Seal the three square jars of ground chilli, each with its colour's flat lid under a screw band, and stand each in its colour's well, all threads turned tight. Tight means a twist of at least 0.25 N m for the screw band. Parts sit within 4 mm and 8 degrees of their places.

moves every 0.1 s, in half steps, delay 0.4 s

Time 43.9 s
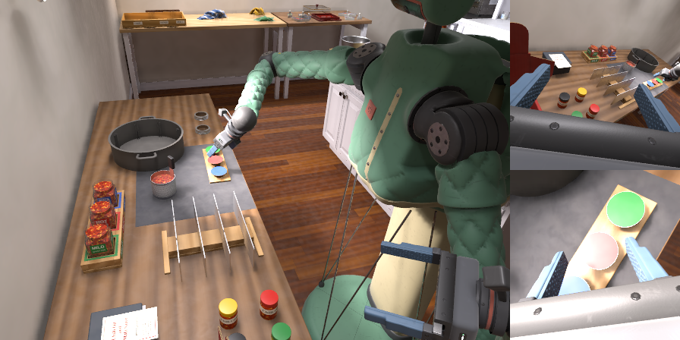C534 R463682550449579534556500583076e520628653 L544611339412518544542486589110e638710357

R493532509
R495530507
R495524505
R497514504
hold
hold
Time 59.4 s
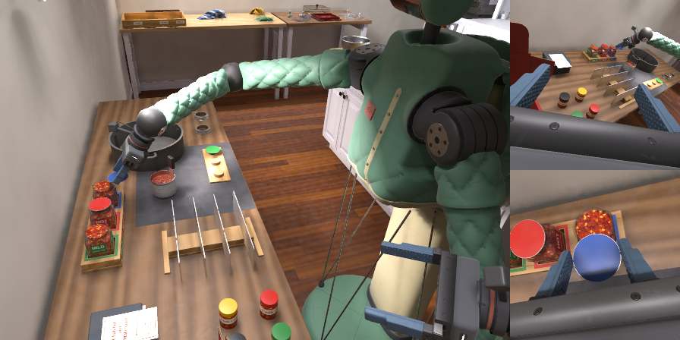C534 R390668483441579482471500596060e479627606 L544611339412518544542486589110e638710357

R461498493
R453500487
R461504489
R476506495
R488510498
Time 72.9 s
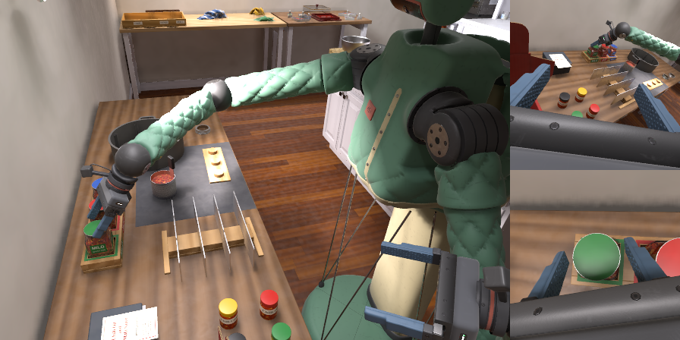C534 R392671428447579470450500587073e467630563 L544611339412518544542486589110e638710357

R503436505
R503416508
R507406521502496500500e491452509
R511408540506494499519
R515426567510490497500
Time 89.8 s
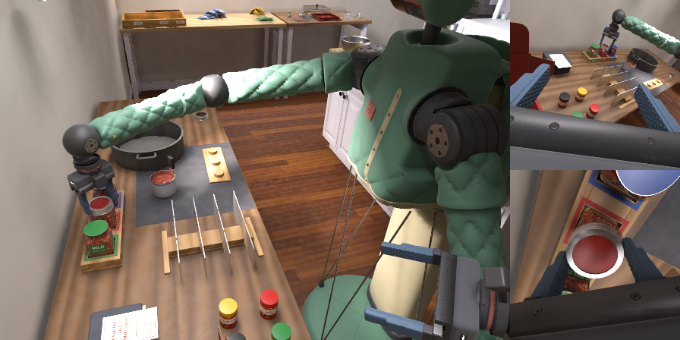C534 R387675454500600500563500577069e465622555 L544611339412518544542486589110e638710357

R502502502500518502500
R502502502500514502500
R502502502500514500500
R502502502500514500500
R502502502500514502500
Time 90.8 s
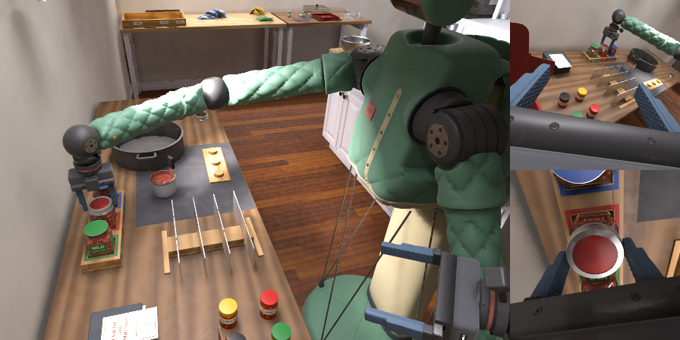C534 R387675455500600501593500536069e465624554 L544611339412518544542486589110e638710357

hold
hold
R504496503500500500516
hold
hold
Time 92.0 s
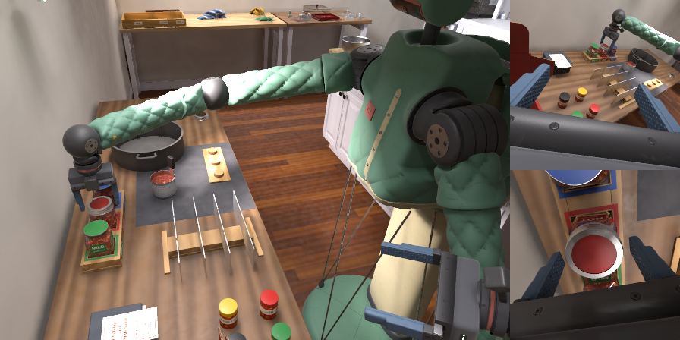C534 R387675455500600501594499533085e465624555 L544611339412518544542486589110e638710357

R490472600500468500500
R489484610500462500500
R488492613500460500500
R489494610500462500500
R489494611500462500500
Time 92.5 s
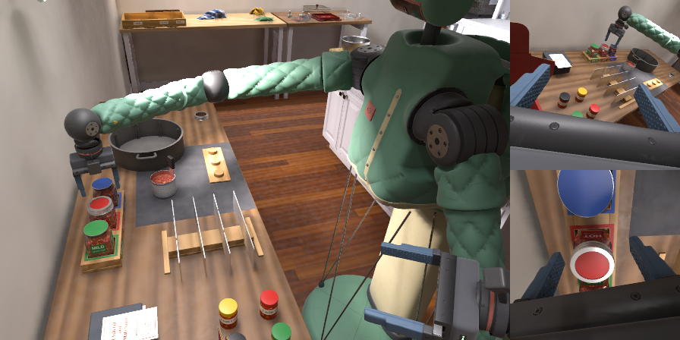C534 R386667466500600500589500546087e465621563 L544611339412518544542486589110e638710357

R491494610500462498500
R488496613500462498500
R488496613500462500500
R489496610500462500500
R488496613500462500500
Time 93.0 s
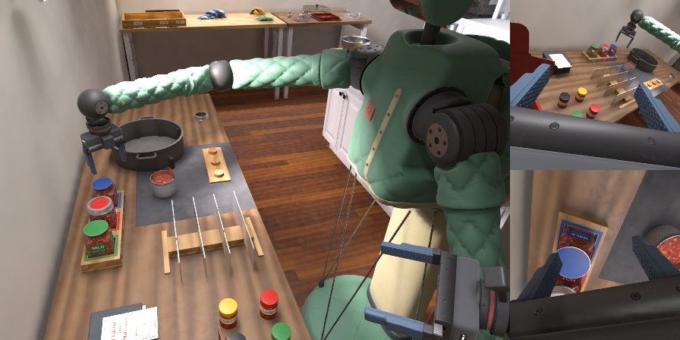C534 R382665496500600500566500575092e469618585 L544611339412518544542486589110e638710357

R488496613498462500500
R490496614498462500500
R491496610500462500500
R489496611500462500500
R489496610500462500500
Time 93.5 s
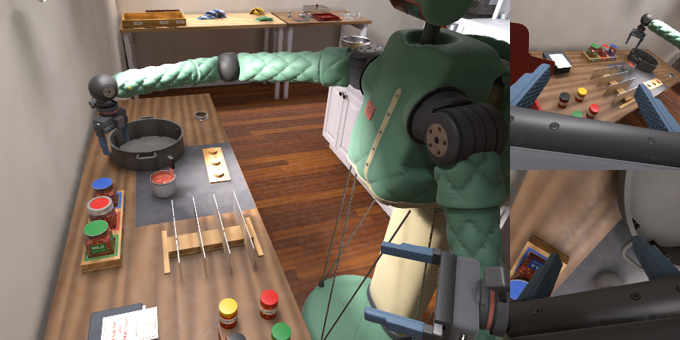C534 R379665527500600500535499594092e476616605 L544611339412518544542486589110e638710357

R488496615500462500500
R489496611500462500500
R489496610500462500500
R491496612500462502500
R489496608500462502500
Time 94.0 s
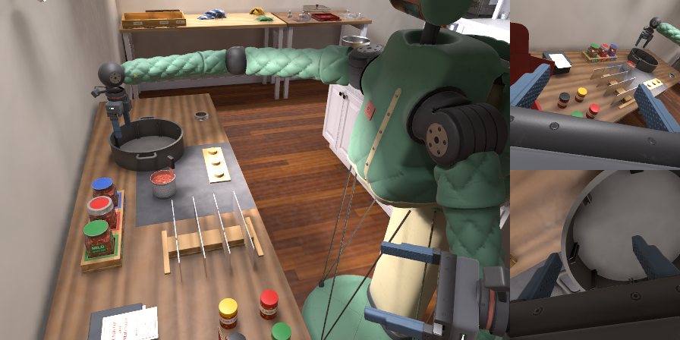C534 R375665557501600500499500600092e484614619 L544611339412518544542486589110e638710357

R489496610500462500500
R489494608502462500500
R489494610502462500500
R489496610500462500500
R491504610500462500500
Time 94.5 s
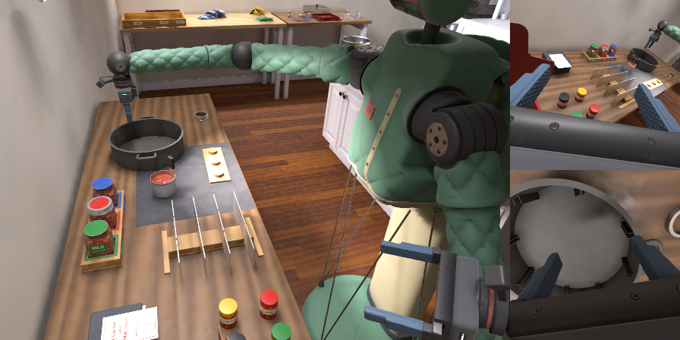C534 R372665588501600500463501593092e491612630 L544611340412518544542486589110e638710357

R492514604500462502500
R493534594502466502500
R494552572502474500500
R495568548502482500500
R498572526500490500500
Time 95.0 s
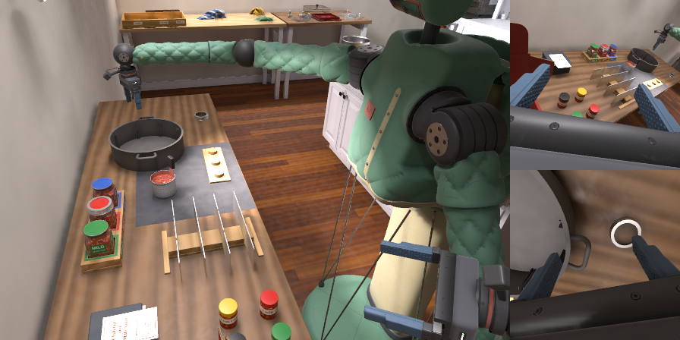C534 R368665618501600500433501574092e494610633 L544611340412518544542486589110e638710357

R503560508
R502538500
R504516499502500502500
hold
hold
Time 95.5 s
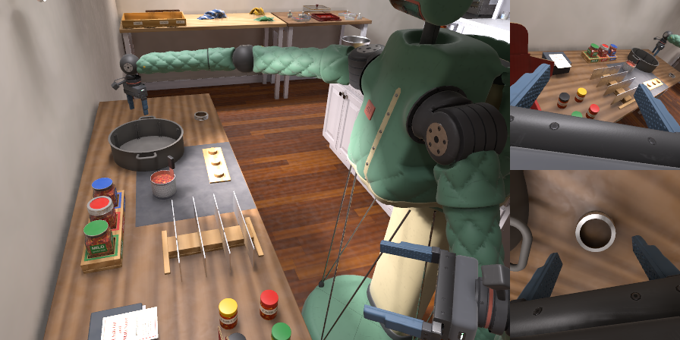C534 R366683633501600500420501560092e493615631 L544611340412518544542486589110e638710357

hold
hold
hold
R503494496
hold
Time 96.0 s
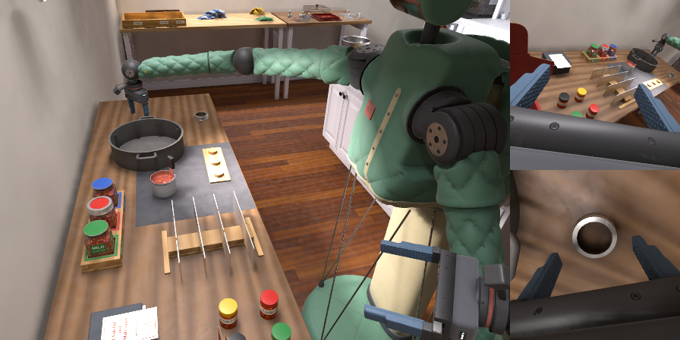C534 R367687633500600500420500560092e493618631 L544611340412518544542486589110e638710357

R503494496
hold
hold
hold
R504506499
R504516499
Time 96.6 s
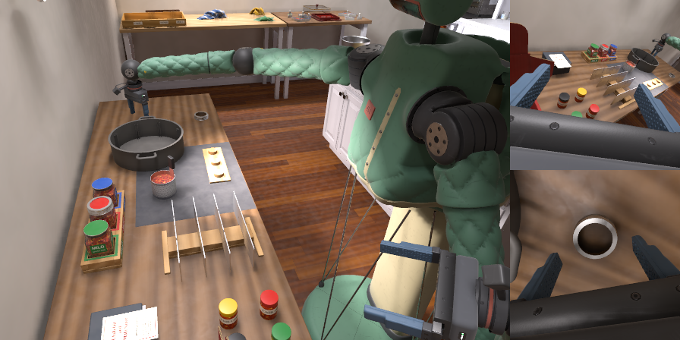C534 R366686633500600500420500560092e493618631 L544611340412518544542486589110e638710357

R504526501
R504532501
R504532501
R504526499
R504520499
R502516498
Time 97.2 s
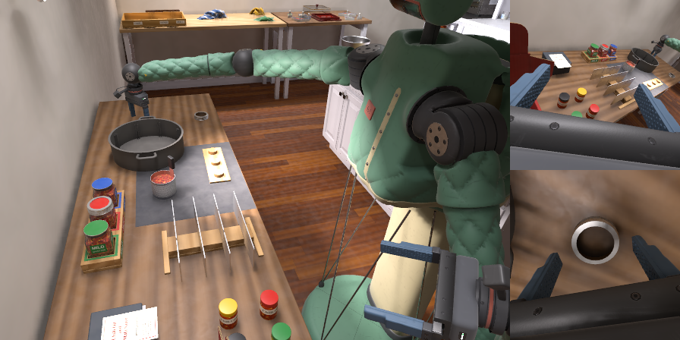C534 R367691633500600500420500560092e493619630 L544611340412518544542486589110e638710357

R502508498
hold
hold
R504494499500500500463
hold
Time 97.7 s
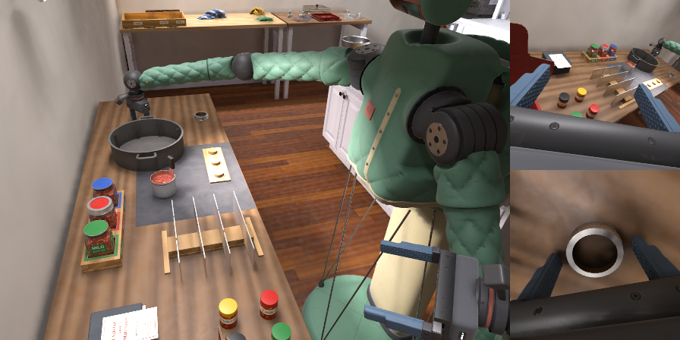C534 R367699633500600500420500560092e492623628 L544611340412518544542486589110e638710357

hold
R502496498
hold
hold
hold
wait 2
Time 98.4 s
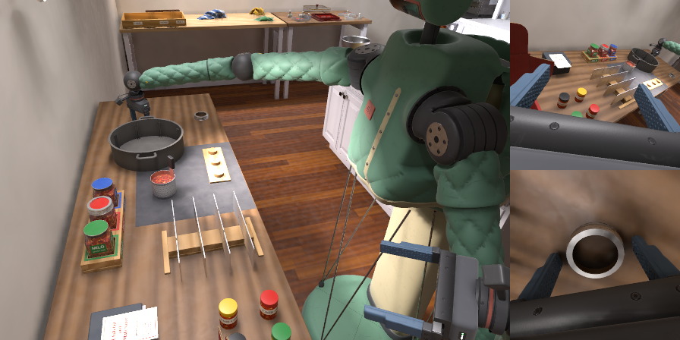C534 R367699633501600500420500560086e492623628 L544611340412518544542486589110e638710357

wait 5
R504480499
R504460499
R504436499
R503414492500498500500
R504402482500492500500
R507404465500484500500
R506412438500472500500
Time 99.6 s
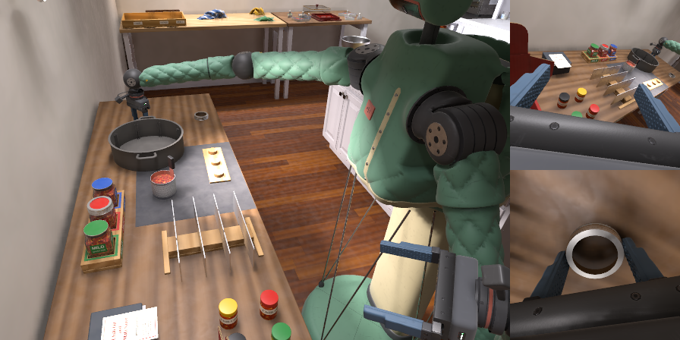C534 R367695633500600500420500560069e493621629 L544611340412518544542486589110e638710357

R509434420500462500500
R511458405498454500500
R510474398498452500500e481492479
R511484394500450500500
R513490395500450500500
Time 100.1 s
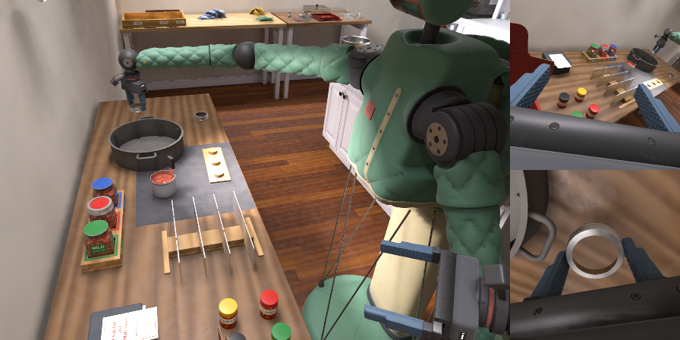C534 R368672625500600500413500550069e494612634 L544611340412518544542486590110e638710357

R513492393498448500500
R511492392498448500500
R511490390500448500500
R513490395500450500500
R513490393500448500500
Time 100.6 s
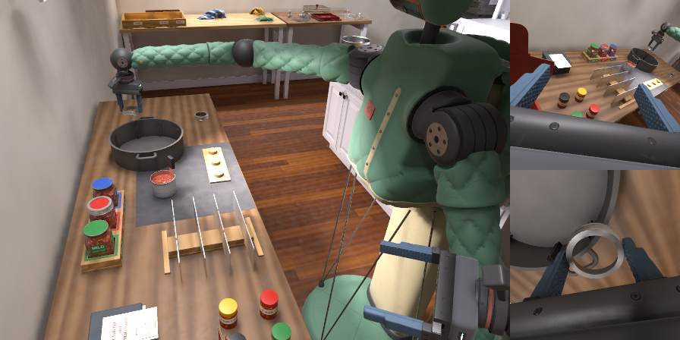C534 R370666598500600500400500505069e492610632 L544611340412518544542486589110e638710357

R513492395500448500500
R511492394498450500500
R511490392498450500500
R511490394500450500500
R510492396500448500500
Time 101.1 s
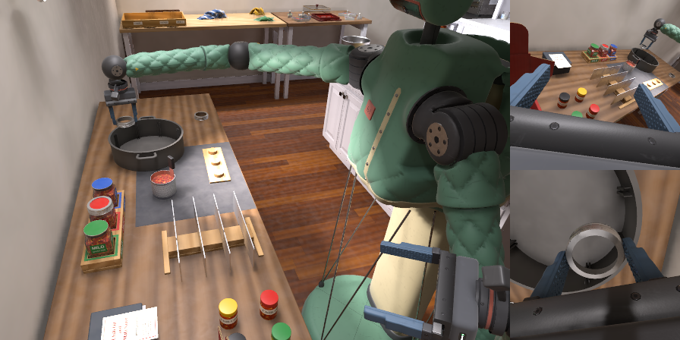C534 R372664569500600500410500457069e487610624 L544611340412518544542486589110e638710357

R513492395500448500500
R512492397500450500500
R513492395498448500500
R512492397498450500500
R510492398500450500500
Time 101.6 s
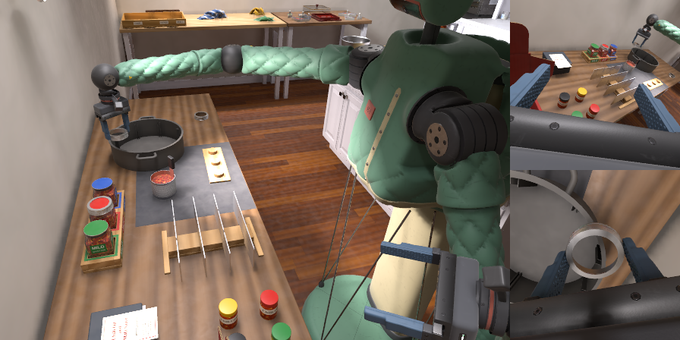C534 R375663539500600500441500419069e479611611 L544611339412518544542486589110e638710357

R510492398500450502500
R512492399500450502500
R512496397500448500500
R511504405500452500500
R509514420498460500500
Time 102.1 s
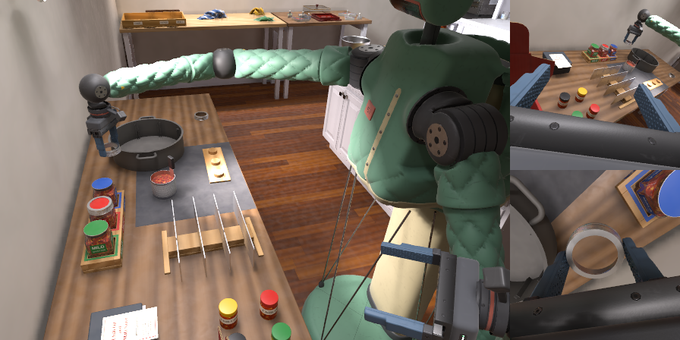C534 R377661510501600500486500401069e471610595 L544611339412518544542486589110e638710357

R505520450498474500500
R505522476500488500500
R503514494500496502500
hold
hold
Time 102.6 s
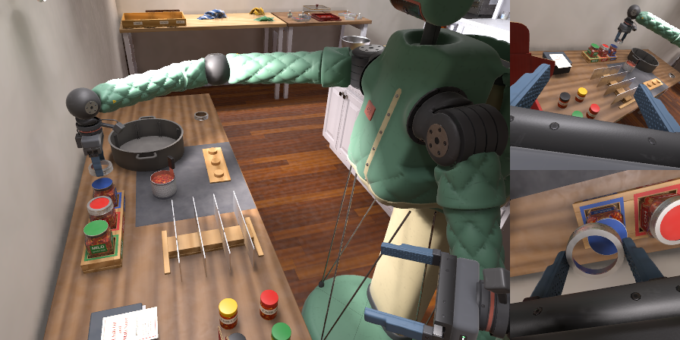C534 R379662483501600500531500405069e466610576 L544611339412518544542486589110e638710357

hold
hold
hold
hold
hold
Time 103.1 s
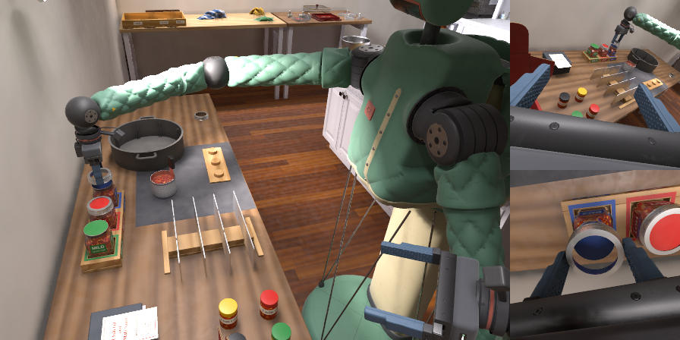C534 R380666479500600500536500407069e465611574 L544611339412518544542486589110e638710357

R503498505
R501498506
R501498506
hold
hold
hold
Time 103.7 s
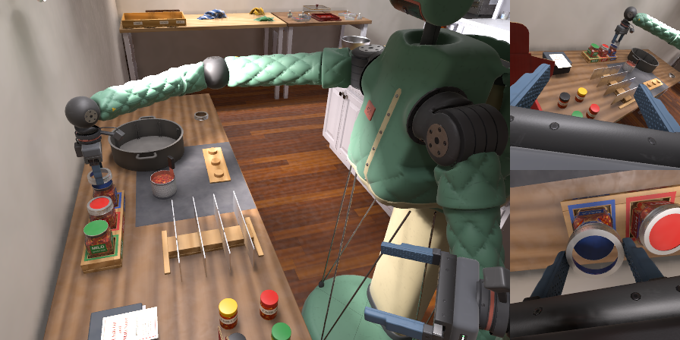C534 R380666479500600500536500407069e465611574 L544611339412518544542486589110e638710357

R502500502
R502504502
R502508502
R504508503
R504508503
R502508502
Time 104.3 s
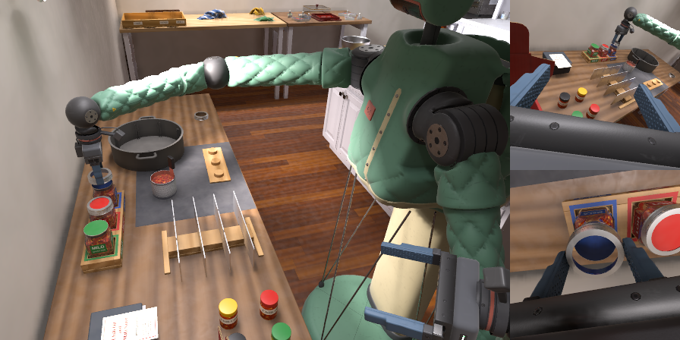C534 R380667480500600500536500407069e466611574 L544611339412518544542486589110e638710357

R502508502
R502508502
R502508502
R504510503500500498500
R504510503
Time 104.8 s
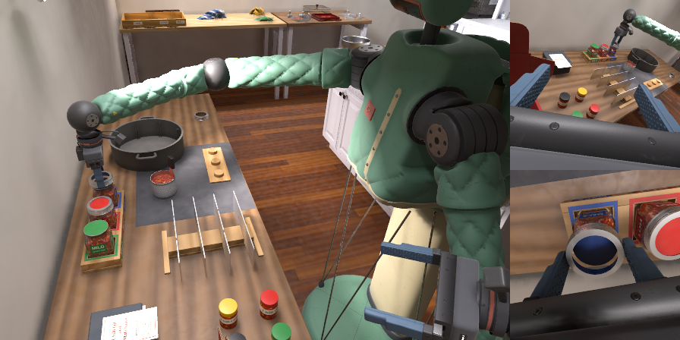C534 R380670480500600500536500407069e466613574 L544611339412518544542486589110e638710357

R502508502
R502508502
R504506503
hold
hold
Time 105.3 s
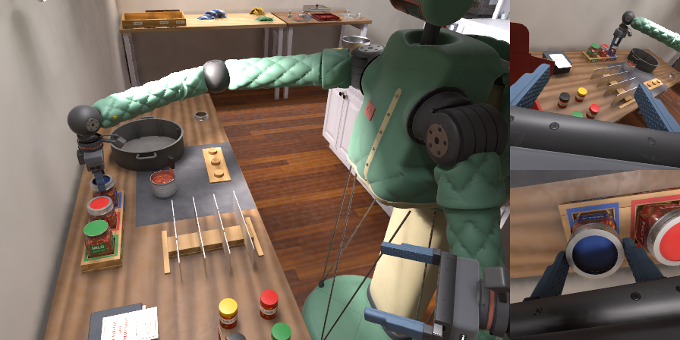C534 R380673480501600500536500407069e466614573 L544611339412518544542486589110e638710357

R502502502500526500500
R502502502498556500500
R502502502498582500500
R502502502500600500500
R502502502500606500500
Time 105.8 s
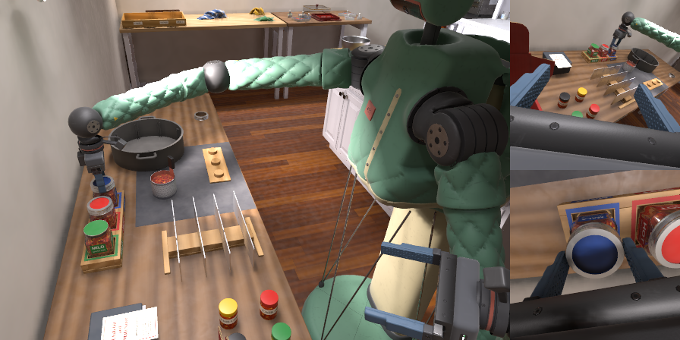C534 R380674480500600500534500406069e466615573 L544611339412518544542486589110e638710357

R502502502498610502500
R502502502500610502500
R502502502500608500500
R502502502500610502500
R502502502500608502500
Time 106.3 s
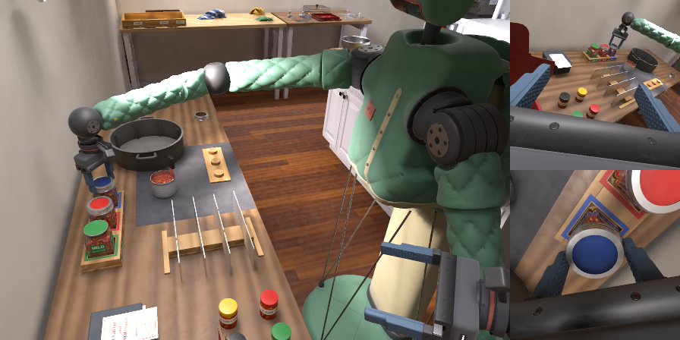C534 R380674480500600500452500412069e466617573 L544611339412518544542486589110e638710357

R500502502500610502500
R500502502500608502500
R500502502500610502500
R500504502500610502500
R500504502500610502500
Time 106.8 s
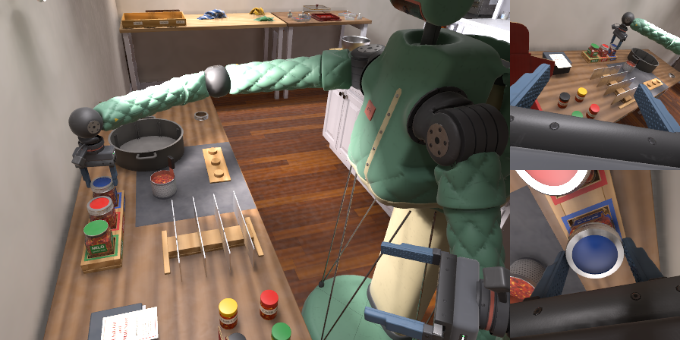C534 R380674480500600500400500505069e467620573 L544611339412518544542486589110e638710357

R499504504500610502500
R499504504500610502500
R499504504502610500500
R499504504502608500500
R502504502502610500500
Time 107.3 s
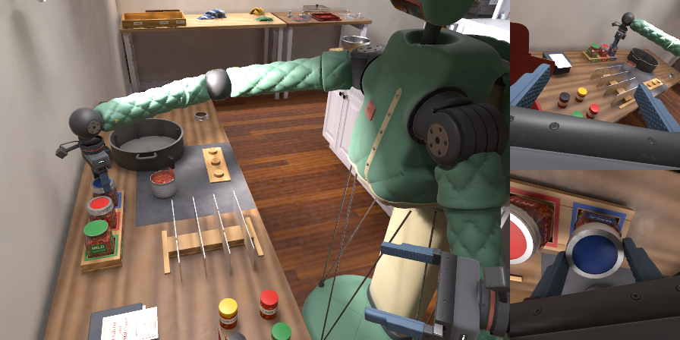C534 R380675480500600500443500582069e467623572 L544611339412518544542486589110e638710357

R501504504502606500500
R501504504502594500500
R501504504502582500500
R501504504500568500500
R501504504500554500500
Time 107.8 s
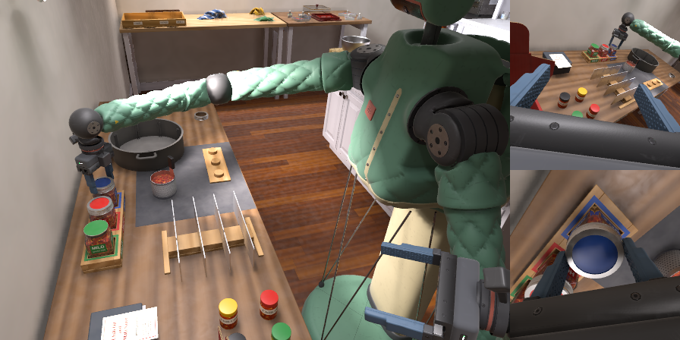C534 R380675480500600500540500591069e468626571 L544611339412518544542486589110e638710357

R501504504500542500500
R502504502500532498500
R502502502500522498500
R501502504500516500500
R501502504500516500500
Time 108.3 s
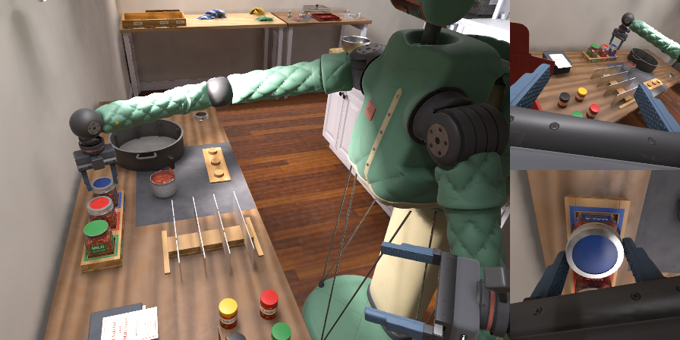C534 R380675480499600500588500548069e468629571 L544611339412518544542486589110e638710357

R501502504500516498500
R501502504500514498500
R501502504500514498500
R502498502500500500500
hold
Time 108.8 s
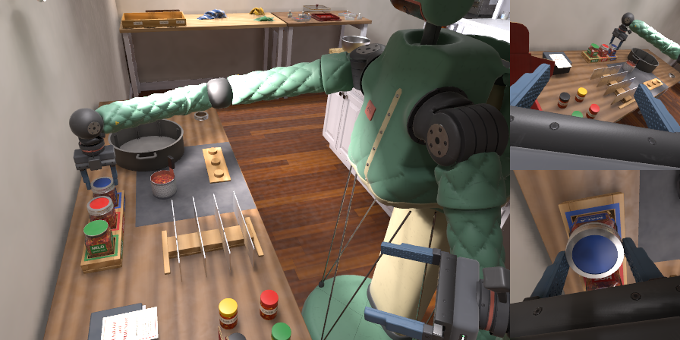C534 R380675480500600500595500531069e468630571 L544611339412518544542486589110e638710357

hold
hold
hold
R502498502500500500516
hold
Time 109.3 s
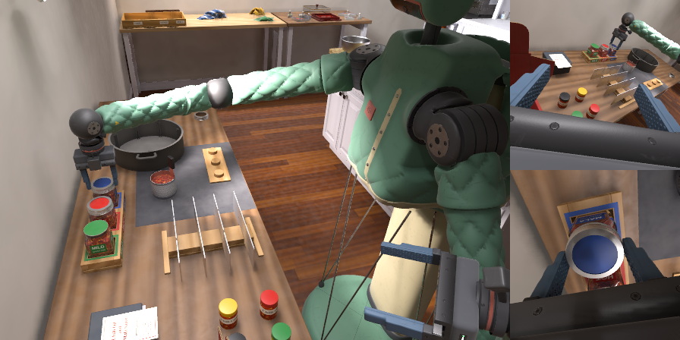C534 R380675480500600500596500528069e468630570 L544611339412518544542486589110e638710357

hold
hold
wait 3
R501480504
R503462508500498500500
R509444525500492500500
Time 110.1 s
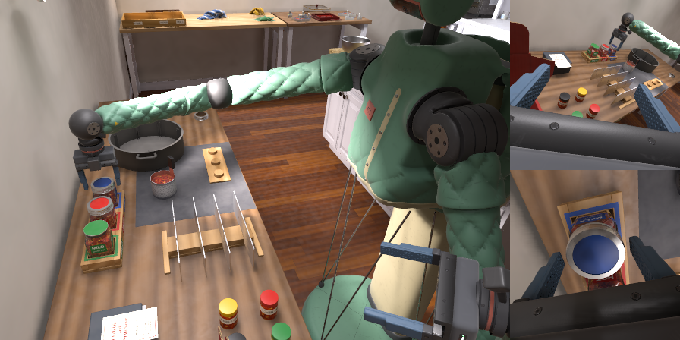C534 R380675480500600500596500528085e468630570 L544611339412518544542486589110e638710357

R516440545498486500507
R524450574498476500500
R529470595500470500500
R530488603500468500500
R532500605500466500500
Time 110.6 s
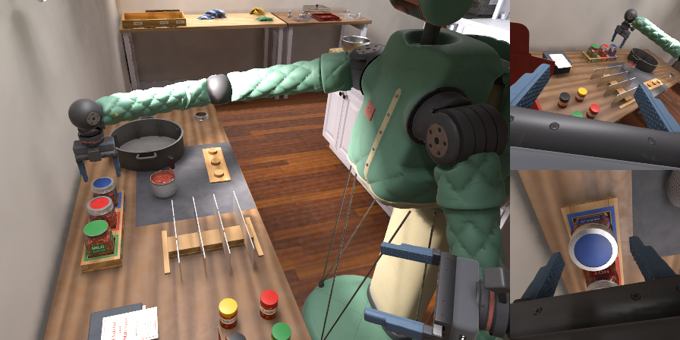C534 R381667483500600500595500532085e468627573 L544611339412518544542486589110e638710357

R532504605500464498500
R534504608500464498500
R532504603500466500500
R532504603500468500500
R532506603498466498500
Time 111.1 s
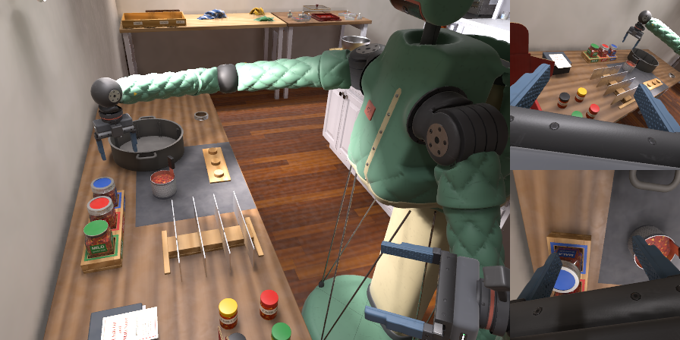C534 R389662512500600500579500561092e477625602 L544611339412518544542486589110e638710357

R532506605498466498500
R532504607500466500500
R532504603500466500500
R534506606500466500500
R532504603500466500500
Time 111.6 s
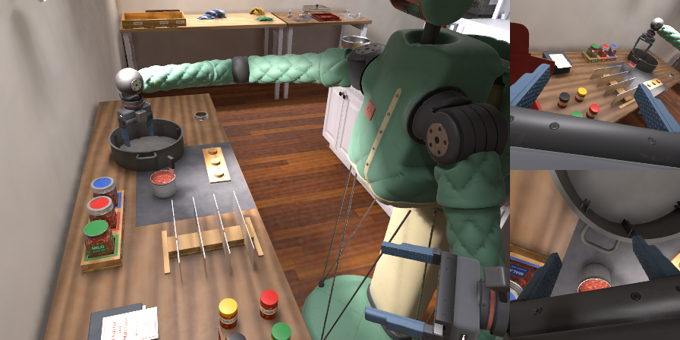C534 R397664538500600500557500582092e488624621 L544611339412518544542486589110e638710357

R532502603500466500500
R532504605500466500500
R532506603500466500500
R532504603500466500500
R532504603500466498500
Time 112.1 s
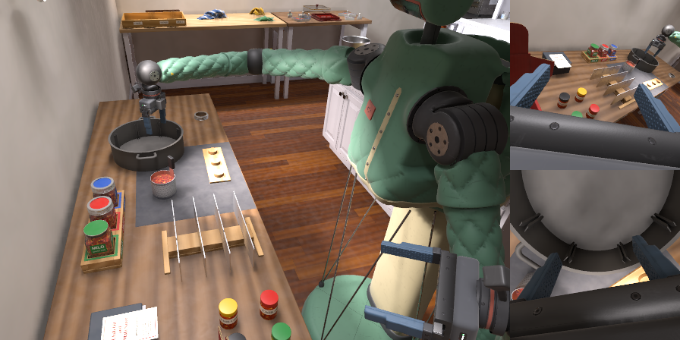C534 R406666566500600499528501596092e504621642 L544611340412518544542486589110e638710357

R533504599500466498500
R532504601500466500500
R532504601502466500500
R534504604502466500500
R532502601500466500500
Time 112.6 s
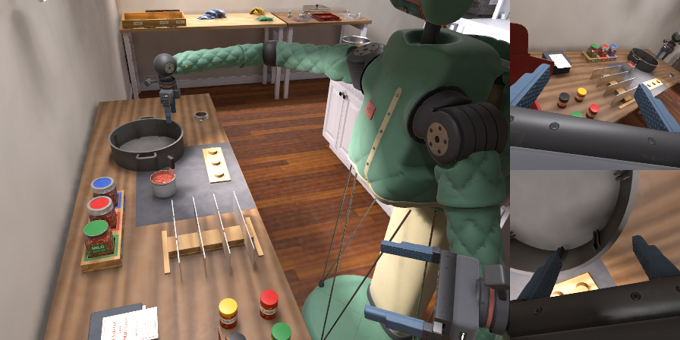C534 R414668595501600499496501600092e522617658 L544611340412518544542486590110e638710357

R532502601500466500500
R532504603500466500500
R532504601500466500500
R533506599500466500500
R531512597500468500500
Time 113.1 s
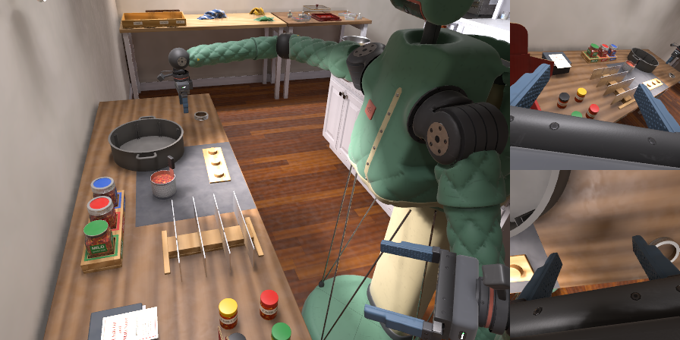C534 R424670626501600500461500592092e542609670 L544611340412518544542486589110e638710357

R530524591500470500500
R524542574502474502500
R517552551502482502500
R510548528500490500500
R505536509
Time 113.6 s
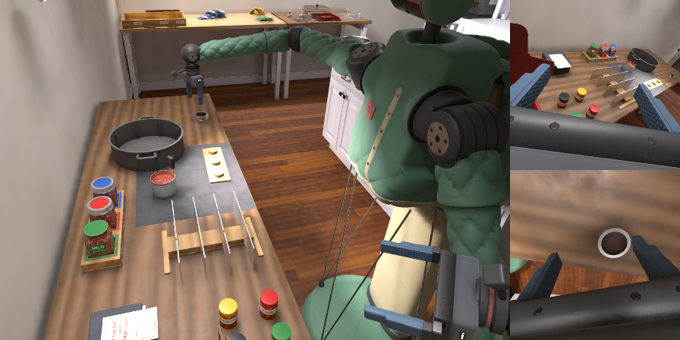C534 R431674651501600499436501577092e553605675 L544611340412518544542486590110e638710357

R502516498
R502502498
hold
hold
hold
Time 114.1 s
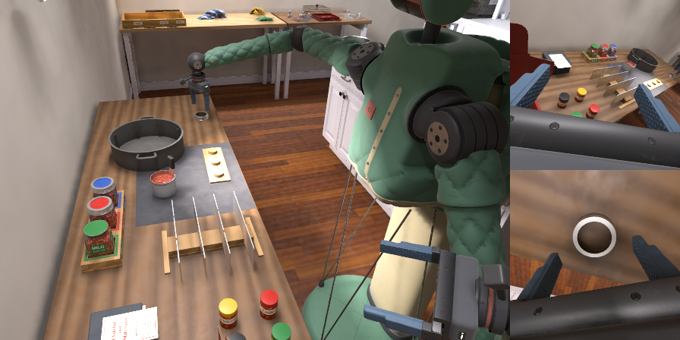C534 R434686661501600499428501569092e556604676 L544611340412518544542486589110e638710357

hold
R503496496
R501496492
hold
R503494496
hold
R502496498
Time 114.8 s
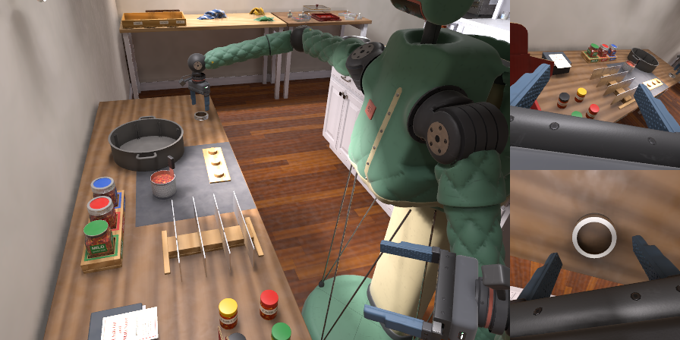C534 R434686661501600500428501569092e556604676 L544611340412518544542486589110e638710357

hold
R502506498
R502516500
R502526500
R504532501
R504532499502500500500
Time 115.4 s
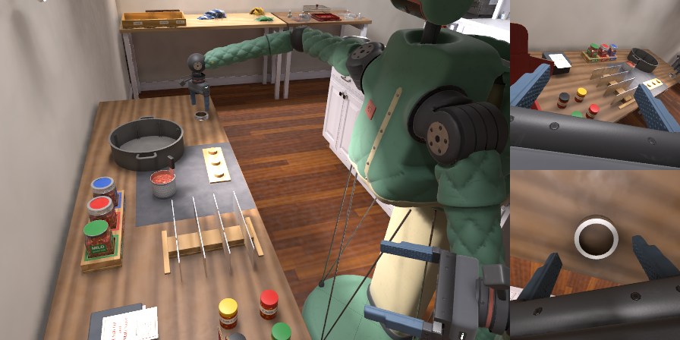C534 R434686661500600500428501569092e556605676 L544611340412518544542486589110e638710357

R502526498
R502522498e486502496
R502518500e489506494
R502506500e490504497
hold
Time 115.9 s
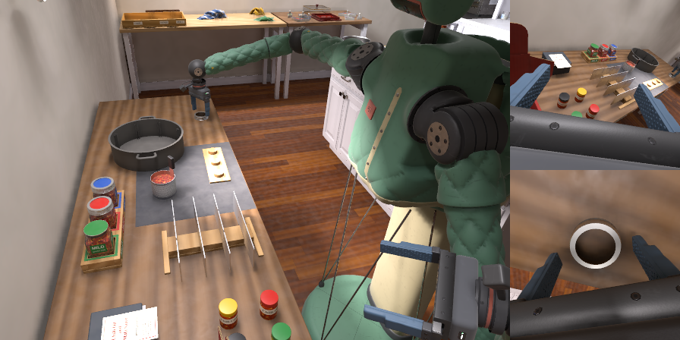C534 R434694661501600500428500569092e555606676 L544611340412518544542486589110e638710357

hold
R502494498500500500463
hold
hold
hold
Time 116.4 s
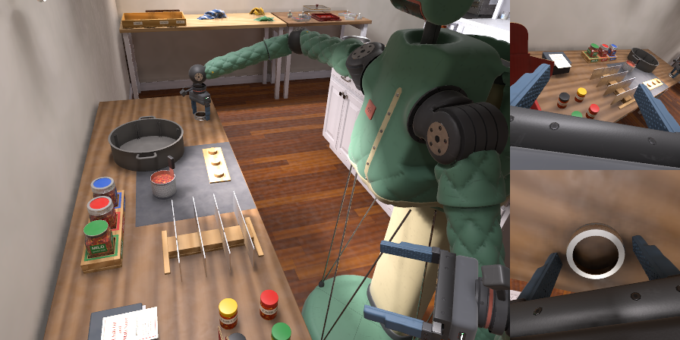C534 R434699661500600500428500569092e554607675 L544611340412518544542486589110e638710357

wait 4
R502496500
hold
hold
hold
R502480498
R502460498
